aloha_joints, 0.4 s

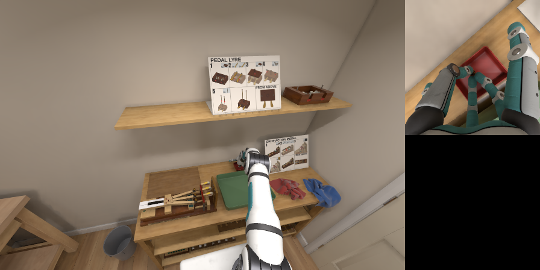R joints 25 79 55 -1 14 161, 790 -348 908, 48 -23 -85, -86 4 -50, 8, tips 0 -12 146, 94 -31 143, 7 10 146, -7 10 147, -93 -30 143. Torso joints 876. Base. Camera 30 166 1838, 79 -17 -59, -21 -98 0
[0.445, 1.376, 0.957, -0.011, 0.246, 2.809, 0.05, 0.000, -0.012, 0.146, 0.094, -0.031, 0.143, 0.007, 0.010, 0.146, -0.007, 0.010, 0.147, -0.093, -0.030, 0.143, 0.876, 0.000, 0.000, 0.000]

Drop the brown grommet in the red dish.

[0.444, 1.366, 0.964, -0.013, 0.248, 2.812, 0.07, 0.000, -0.014, 0.147, 0.093, -0.031, 0.143, 0.008, 0.012, 0.147, -0.008, 0.011, 0.147, -0.093, -0.030, 0.143, 0.876, 0.000, 0.000, 0.000]
